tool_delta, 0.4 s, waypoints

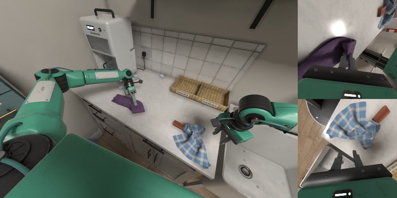R 320 454 192, 0 100 1, -27 -1 96, 35. L -94 536 464, 29 72 -63, 28 -69 -66, 8. Base. Head 22 46. Camera 576, 0 72 69, 100 0 0

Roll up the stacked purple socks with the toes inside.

R499499499500500500500 L500495490500500500527 B500500500 E499500
